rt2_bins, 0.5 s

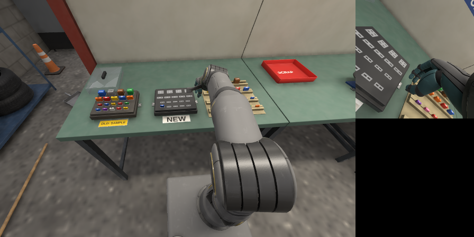R 492 15 85, 11 0 -99, 99 -3 11, 14, tips 13 26 104, 20 53 105, 6 53 105. Base. Camera 15 153 505, 62 -5 -78, -8 -100 0

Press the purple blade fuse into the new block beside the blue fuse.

0 137 77 92 129 128 133 208 128 128 128 128 128 128 128 128 128 128 128 128
